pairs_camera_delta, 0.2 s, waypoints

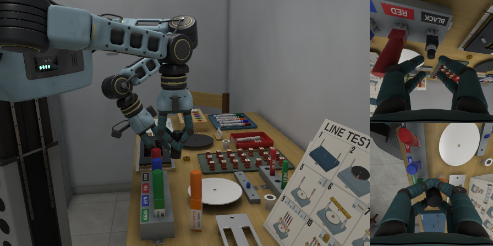R -21 47 793, 3 96 29, 100 -4 5, 0, tips 19 0 127, 19 6 132, -19 5 132, -19 -1 127. L -73 73 977, 50 78 38, -28 -27 92, 26, tips 19 21 131, 19 -21 131, -19 -19 131, -19 19 131. Base. Camera 487, -2 -96 -29

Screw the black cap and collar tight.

R: position x=-1 y=-1 z=+1 thumb thumb_x=-1 thumb_y=+31 thumb_z=-27 index index_x=+0 index_y=-49 index_z=-59 middle middle_x=+0 middle_y=-48 middle_z=-61 ring ring_x=+0 ring_y=+41 ring_z=-47 | L: position x=+5 y=-53 z=-11 rotation rx=-0.3 ry=-0.3 rz=+1.0 grip=+1 thumb thumb_x=+0 thumb_y=+0 thumb_z=+1 index index_x=+0 index_y=+0 index_z=+0 middle middle_x=+0 middle_y=+0 middle_z=+0 ring ring_x=+0 ring_y=+0 ring_z=+0 | base forward=+0 left=+0 turn_left=+0.0
